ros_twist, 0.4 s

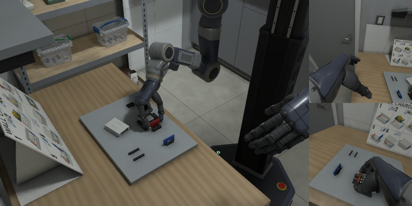R 444 -192 867, 10 42 -90, 96 -27 -2, 24, tips 15 19 124, 15 71 125, 6 45 62, -10 42 56, -22 42 51. L 516 184 1122, 12 -65 -75, -99 -10 -7, 96, tips 15 12 123, 21 -106 124, 4 -106 125, -13 -107 122, -28 -104 102. Base. Camera 1041 339 1605, -58 -51 -64, -64 77 -3

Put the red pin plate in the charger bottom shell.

right_twist: {linear: {x: -0.001, y: 0.002, z: -0.011}, angular: {x: -0.01, y: -0.04, z: 0.00}}
right_gripper: {position: 0.009}
right_thumb: {thumb_x: 0.000, thumb_y: 0.000, thumb_z: 0.000}
right_index: {index_x: 0.000, index_y: 0.000, index_z: 0.000}
right_middle: {middle_x: 0.000, middle_y: 0.000, middle_z: 0.000}
right_ring: {ring_x: 0.000, ring_y: 0.000, ring_z: 0.000}
right_little: {little_x: 0.000, little_y: 0.000, little_z: 0.000}
left_twist: {linear: {x: 0.000, y: 0.000, z: 0.000}, angular: {x: 0.00, y: 0.00, z: 0.00}}
left_gripper: {position: 0.096}
left_thumb: {thumb_x: 0.000, thumb_y: 0.000, thumb_z: 0.000}
left_index: {index_x: 0.000, index_y: 0.000, index_z: 0.000}
left_middle: {middle_x: 0.000, middle_y: 0.000, middle_z: 0.000}
left_ring: {ring_x: 0.000, ring_y: 0.000, ring_z: 0.000}
left_little: {little_x: 0.000, little_y: 0.000, little_z: 0.000}
cmd_vel: {linear: {x: 0.000, y: 0.000}, angular: {z: 0.000}}
